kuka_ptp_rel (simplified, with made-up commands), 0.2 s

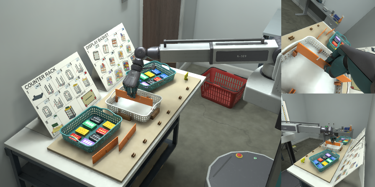R joints -34 85 238 36 -73 -75, 601 512 102, -1 0 -100, -21 98 0, 0, tips 15 40 121, 23 54 121, 6 54 122, -8 29 64, -17 31 56. Torso joints 704. Base. Camera -401 1636 1139, 53 -63 -56, -76 -65 1

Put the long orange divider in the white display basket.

PTP_REL {A1 0.01, A2 -0.08, A3 0.4, A4 -0.02, A5 0.03, A6 -0.14}
